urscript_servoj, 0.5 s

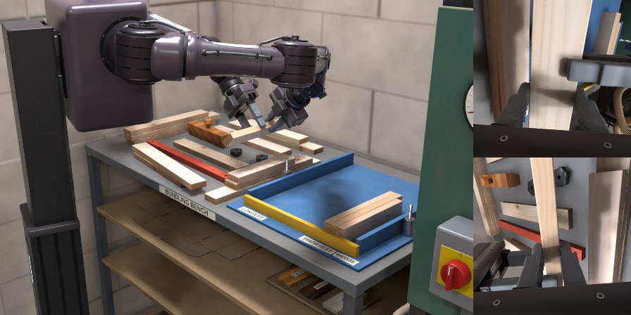R joints 84 20 -96 73 -51 32 -45, 527 78 173, -19 68 -71, 19 -69 -70, 19. L joints 92 60 -112 111 -29 12 -23, 487 90 162, 19 -69 -70, 18 -68 71, 49. Torso joints 816. Base. Camera -248 -1330 685, 40 84 -36, 90 -43 -1
servoj([1.4728, 0.3519, -1.6790, 1.2747, -0.8821, 0.5515, -0.7791]) # right
rq_move(212) # right
servoj([1.5989, 1.0457, -1.9547, 1.9458, -0.5029, 0.2092, -0.3936]) # left
rq_move(141) # left
set_torso([0.816])
set_base([0.000, 0.000, 0.0000])

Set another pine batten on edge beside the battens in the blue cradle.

servoj([1.4737, 0.3504, -1.6784, 1.2775, -0.8824, 0.5494, -0.7765]) # right
rq_move(226) # right
servoj([1.5971, 1.0455, -1.9552, 1.9470, -0.5009, 0.2068, -0.3931]) # left
rq_move(88) # left
